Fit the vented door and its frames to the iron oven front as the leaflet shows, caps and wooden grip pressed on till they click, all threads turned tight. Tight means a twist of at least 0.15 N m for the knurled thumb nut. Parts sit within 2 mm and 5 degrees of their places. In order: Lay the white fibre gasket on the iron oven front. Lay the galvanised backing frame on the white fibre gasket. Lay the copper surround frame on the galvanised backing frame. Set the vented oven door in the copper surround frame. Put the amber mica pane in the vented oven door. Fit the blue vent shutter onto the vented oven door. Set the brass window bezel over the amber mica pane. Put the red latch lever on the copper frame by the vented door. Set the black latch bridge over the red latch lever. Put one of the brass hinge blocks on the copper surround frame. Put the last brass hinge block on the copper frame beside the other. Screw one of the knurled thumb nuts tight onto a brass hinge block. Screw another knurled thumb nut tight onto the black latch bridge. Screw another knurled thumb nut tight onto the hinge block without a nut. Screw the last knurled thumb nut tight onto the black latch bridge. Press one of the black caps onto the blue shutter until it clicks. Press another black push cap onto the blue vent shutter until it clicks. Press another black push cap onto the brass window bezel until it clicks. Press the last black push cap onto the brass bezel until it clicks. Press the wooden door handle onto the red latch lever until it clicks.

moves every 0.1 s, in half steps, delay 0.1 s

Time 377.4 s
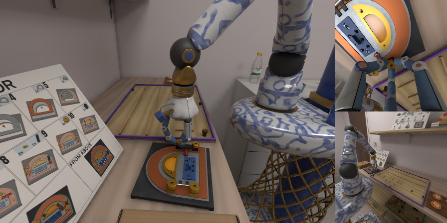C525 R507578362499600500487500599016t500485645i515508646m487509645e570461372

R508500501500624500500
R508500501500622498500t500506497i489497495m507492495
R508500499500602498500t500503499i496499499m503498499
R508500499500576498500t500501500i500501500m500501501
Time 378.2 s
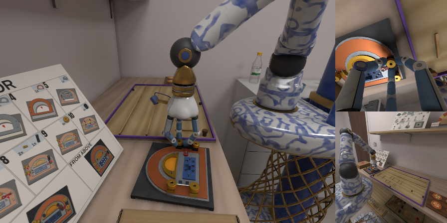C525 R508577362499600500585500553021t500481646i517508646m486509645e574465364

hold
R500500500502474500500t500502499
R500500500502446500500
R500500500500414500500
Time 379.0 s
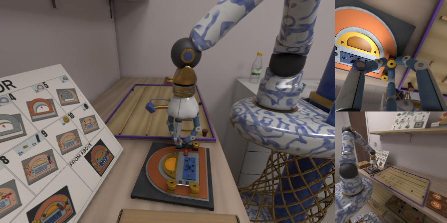C525 R508578362500600500511500599022t500482645i518510646m485510645e570461371

R498498498500376500500t500500501
R498498500500374500500t500499500
R498498500502376500500
R500500500502374500500i498498499
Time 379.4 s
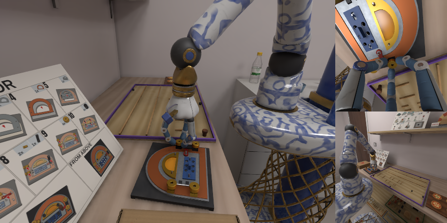C525 R508578362499600500430500571022t500482645i518509646m485510645e567458378

R500498500502376500500i499499500
R500498500502376500500
R500500500502376500500m502500500
R498500500502376500500i500501500
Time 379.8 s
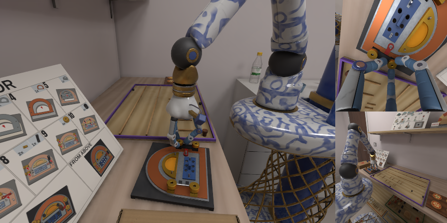C525 R508578362499600500400499501022t500482645i517508646m483510645e564457383

R498498502502376500500
R500498500502374500500
R500500500504376499500m502500499
R500500500504376499500m502500499
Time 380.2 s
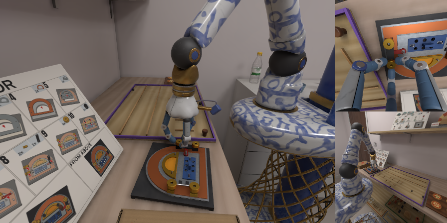C525 R508578362499600500446500416022t500482645i517509646m484510646e560457392

R500500500504376497500
R500500502504376497500
R498500502502378500500
R500500500502376500500
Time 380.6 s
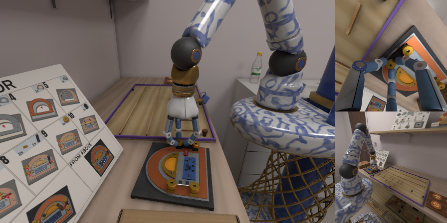C525 R508578362500600501531501405021t500481645i517509646m485510645e557457398

R500500500504376499500
R500500500504374499500m500499500e485506524
R500500500504374499500
R500500502504374497500
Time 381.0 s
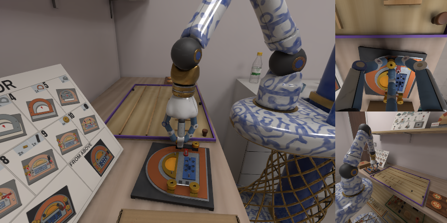C525 R508578362499600500594501465021t500481645i517509646m485510645e553459403

R500500502504382497500t500499502i499500501m499499502
R498500500502402500500t500504502i497499501m501498502
R500500500502428500500t500508502m498501501
R500500500500460500500t500504500i495498500
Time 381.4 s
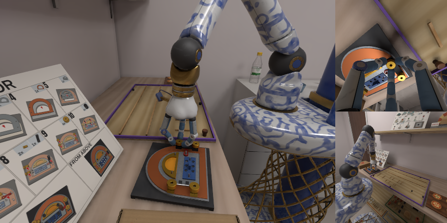C525 R508577362499600500592500540020t500483647i516509647m484509647e550461409

Rt500500499i495497499
R502500502500498500500t500505498i496497498m506497498
Rt500510496i492494495m511494496
R500500500500506500500t500509497i495496497m508495497
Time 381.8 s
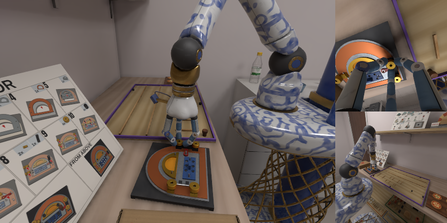C525 R508578362499600500586500551018t500484647i514508647m484509646e550461410

R500500500500526500500i494496496
R500500500498552500500t500509496i492495496m507494496
R502500500496584501500t500510496i491494495m509493496
R502500500496610501500
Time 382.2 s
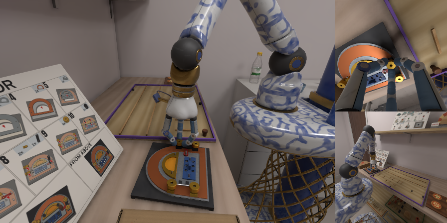C525 R508578362499600500596501527016t500485647i514508647m486510646e551460407

R502500500498622500500t500511495i490493494m510491495
R502498500498624500500t500513494i488492494m510491494
R500498500496624501500i487492493m512490493e521492463
R500500500496624501500
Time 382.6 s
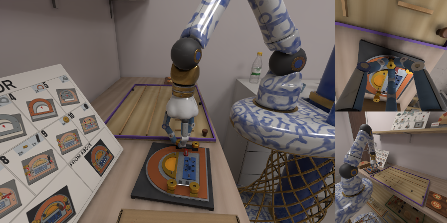C525 R508578362500600500583500445016t500484647i513507646m486509647e555458401

R502498500498624502500
R502498500498626500500i488491493
R500500500496624501500
R500498500496624501500m512489493
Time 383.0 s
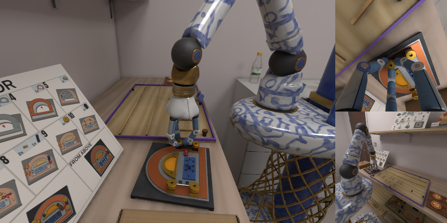C525 R508578362500600500509500400015t500485647i513508646m486509647e559457394

R502498500498624500500
R502500500498626500500
R502500500498626500500
R502498500498624500500
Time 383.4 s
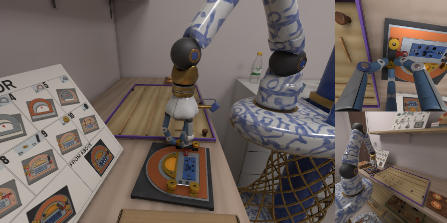C525 R508578362500600500428500430015t500485647i513508646m486509647e562457388

R502500500498624500500m512488492
R504500501498624500500e520504467
R504500501498624500500
R504500501498624500500
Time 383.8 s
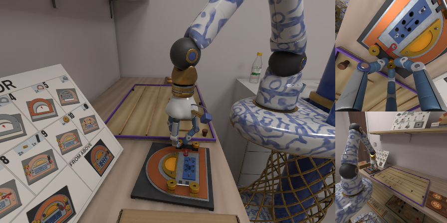C525 R508578362500600500401500512016t500485647i514508647m486510647e565458382

R504500501498624500500
R504500501498626500500
R506500499498624500500
R506500499500624500500
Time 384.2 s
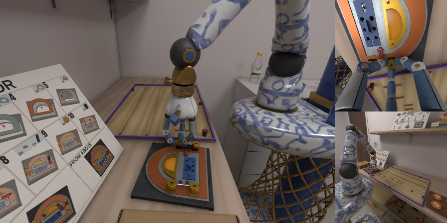C525 R508578362499600500448500585016t500485647i515508647m486509647e568459376

R506500499500624498500e518514459
R504502501498624498500m510492494
R504502501498624500500
R504502501500620500500t500509496i487495494m507495496
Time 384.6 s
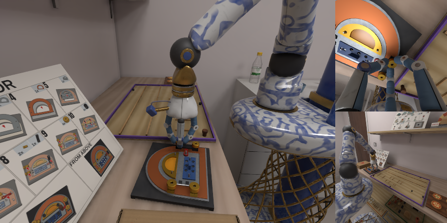C525 R508578362499600499533501594015t500486647i517506647m487505645e572462368

R506502501500600498500t500503499i496498499m502499499
R507502503500572498500t500500499i500501500m499501500
R507502503502540498500t500500499i501502500
Rt500500499i501503500m498502500
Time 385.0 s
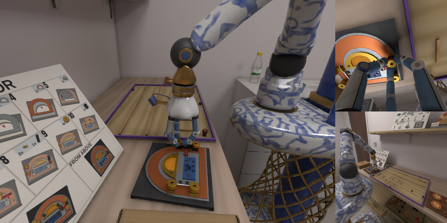C525 R508577362499600500583501556018t500482648i519505648m487505645e574465363

Rt500500499i501502499m497502500
Rt500496499i503503499m495503500
R502502502500496500500i501503500m496503501
R500500502500476500500t500497499i499503500m497503501
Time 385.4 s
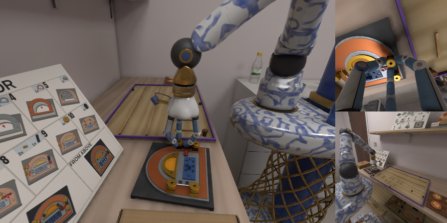C525 R508578362499600500584500554025t500479647i521508647m484508645e574465363

R500500502500450500500t500499499
R498500500500418500500t500501500
R498498500500396500500
R498498500500384500500e486486528
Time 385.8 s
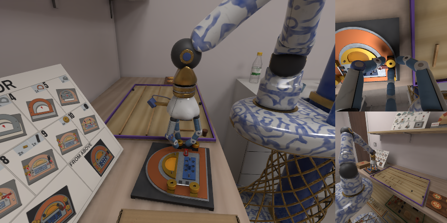C525 R508578362500600500554500584027t500478646i519511647m482510646e572462368

R500498500502384500500
R500500500502382500500
R498498500500382500500
R498498500500382500500
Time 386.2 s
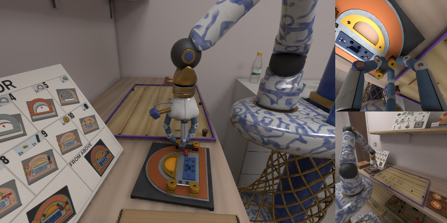C525 R508578362500600501474499597027t500479647i519511647m482510646e569460374

R500498500500382500500
R500500500502382500500
R500500502502382500500
R498498500502382500500
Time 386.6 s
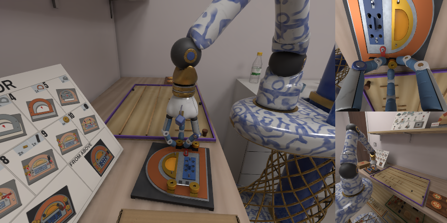C525 R508578362500600501410500544027t500479647i519511647m482510646e565458381

R498498500502384500500
R500500500502384500500
R500500500502384500500
R500500502502382500500
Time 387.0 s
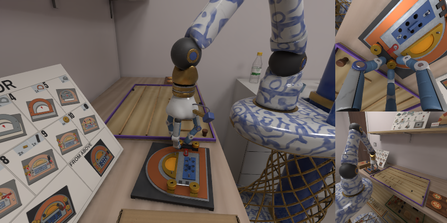C525 R508578362499600500407500462027t500479647i519511647m482510646e562457387

R498500502502382500500
R498498500502382500500
R500498500504382499500
R500500500504382499500
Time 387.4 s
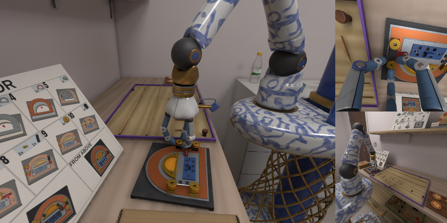C525 R508578362499600500467500406027t500479647i519511647m482510646e559457393

R500500500504384497500
R498500500502384498500
R500500500502386500500t500503500i497498500m502499501
R500500502502406500500t500509500i492496500m507497501e492504515
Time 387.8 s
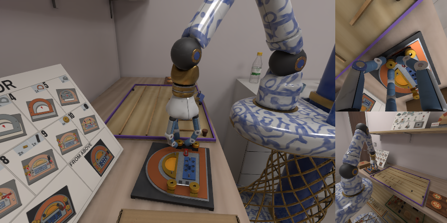C525 R508578362500600500548500412027t500479647i519511647m482510646e556458399

R500500500502430500500t500502499i496498498m503499499
R500500500502462500500t500509496i487493494m512493494
Rt500515491i480489487m520489486
R500498500500498500500i482489489m519490489
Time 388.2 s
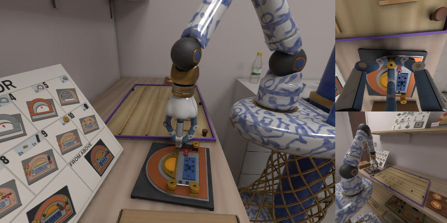C525 R508578362500600500580500440018t500483646i514509646m485508646e555458400

R500498500t500513494i484490490m518491490
Rm517491490
hold
Ri485489490
hold
R500496502
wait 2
R500496500500524500500
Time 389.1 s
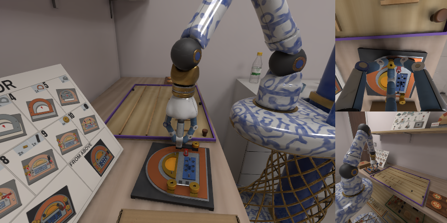C525 R508578362500600500580500440015t500484646i513508646m486508646e555458400

R502496498498550500500t500514493i484488489m518490489
R502496498498582500500t500516491i481487487m520488487
R502496500496604501500t500514493i484490490m516490490
R502496500496614501500t500516491i481490488m518489488
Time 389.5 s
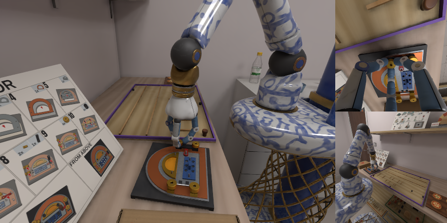C525 R508578362500600500548500412015t500484646i514507646m486508646e557458397

R502496500498614500500t500518490i479488486m520488486
R502496500498616500500t500520489i477487484m523486484
R504496499498616500500t500519489
R504496499498618500500
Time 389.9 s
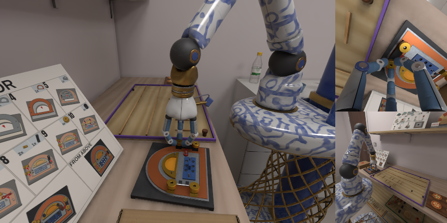C525 R508578362500600500468500405015t500485646i513507646m486507646e560457392

R504496497498616500500i477486484
R504496497498616500500
R504496497498614500500e522500469
R504496497498602500500
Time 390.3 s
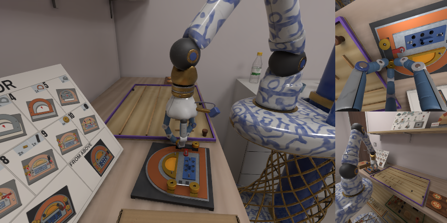C525 R508578362500600500408500460015t500485645i513508646m486507646e563458386

R504496497498586502500
R504496497498566500500
R504496497498552500500i477484483m525489484
R504496497500544500500
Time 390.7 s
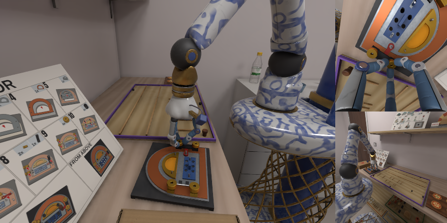C525 R508578362500600500401500516014t500486645i513508646m485506646e565458382

R504496497500542500500
R504496497500542500500
R504496497498542500500
R504496497498544500500
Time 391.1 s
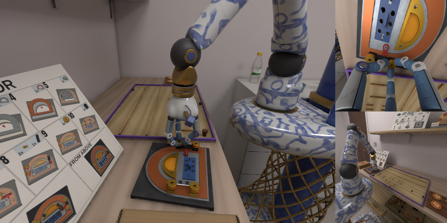C525 R508578362499600500411499546014t500486645i514508646m486507646e566458380

R504496497500544500500
R502496498500542500500
R502496498500542500500t500516491m523489484
R502496498498544500500
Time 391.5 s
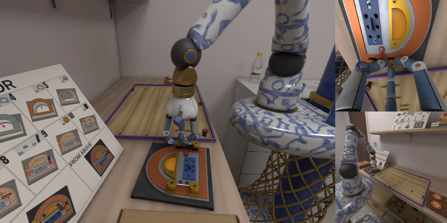C525 R508578362499600500430499571014t500486645i515507646m487508645e567459378

R504496497498542498500
R504496497498542498500
R502496498500542500500i473487482m522487485
R502496498500544500500
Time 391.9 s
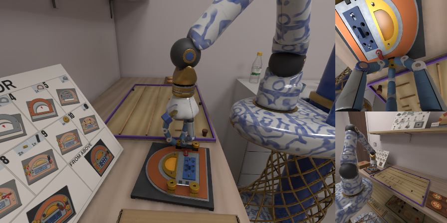C525 R508578362500600500455500589014t500486645i516506646m489509645e568459376

R502496498500544500500
R502496500500544500500
R504496499500542500500e510504482
R504498499500542500500
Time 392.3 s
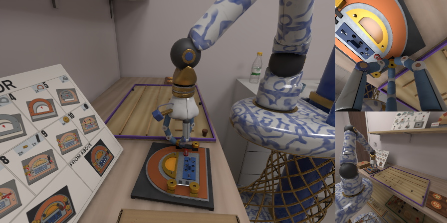C525 R508578362499600500481499598014t500486645i516507646m488508645e569460374

R504498499500542498500m520488486
R504496499500542498500i472488481
R504496499498544500500
R504498499500544500500
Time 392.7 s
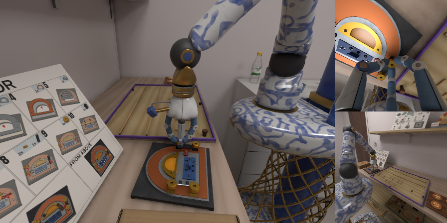C525 R508578362500600500516500599014t500486645i516507646m489508645e571461370

R504498501500542498500
R504498501500542498500
R504498501500542500500t501516491i471489481m519488487
R506498501500544500500
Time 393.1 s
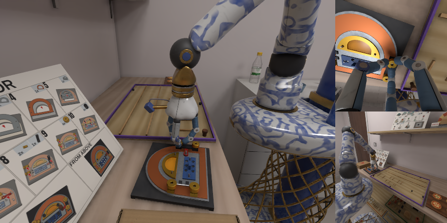C525 R508578362499600500546500589014t500486645i516507646m489508645e572463367

R506498501500544498500
R506498501500542498500
R506498501500540500500t501517490i470489480
R506498501500526500500t501517490
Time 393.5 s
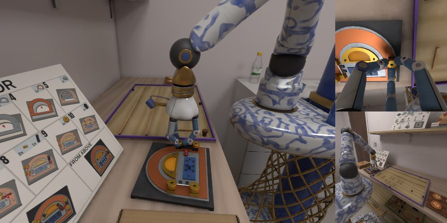C525 R507578362499600500571500571014t500485645i516507646m489507645e573464365

Rt501518490
Rt501518490
Rt501518490
R502498500500500500500t501518490i470490481m519490488
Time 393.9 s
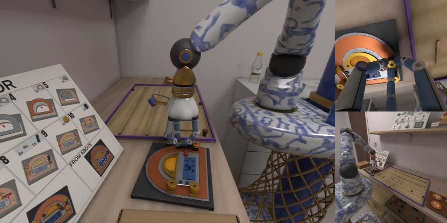C525 R507578362499600500577501564014t500485645i516507646m488506645e573464364

Rt501518490
Rt502517490
Rt502517491i471488480m520490487
R500500500500500500500t502517491
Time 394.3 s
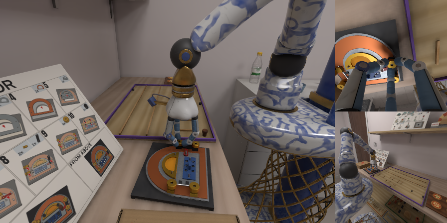C525 R507578362498600500577501564014t500486645i515508646m488506645e573464364

Rt502517491
R502498500t502516491
Rt502516491i472487481m521490487
Rt502515491i473488482m520491487
Rt501508496i486494493m510495495
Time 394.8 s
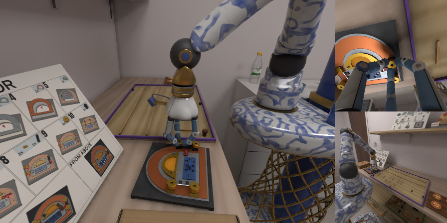C525 R507578362498600500577501564017t500484645i516509647m486507646e573464364

Rt500499500i499500500m500500501
Ri501500500m499500500
Rt500499500i501501500m499501500
Rt500499499i501501499m498501499
Rt500498499i501501499
Rt500498500m498501500
Ri500501500
hold
Rt500498501m498501501
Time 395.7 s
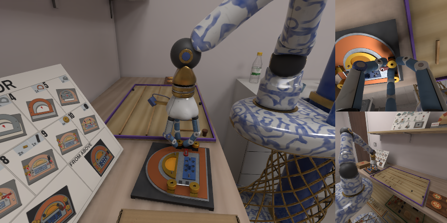C525 R507578362498600500577501564024t500480646i518511646m483510646e573464364

Rt500498501m498502501
Rt500497501i501500501m498502501
hold
Rm499501500
hold
R500502502500498498500
hold
R498500500
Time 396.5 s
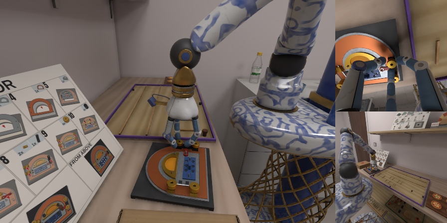C525 R507578362499600500576501564027t500478646i519511647m481511646e573465364

hold
hold
R504500501500476500500
R508498501500448500500
R506498501502416500500
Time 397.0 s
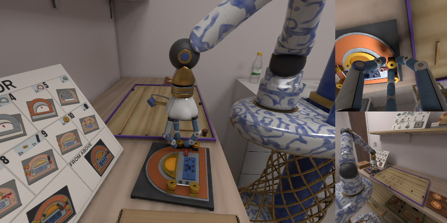C525 R508578362499600500569500573027t500478646i519511647m481511646e573463366

R502498502502394500500
R498498500500380500500
R498498500500380500500
R498498500502380500500
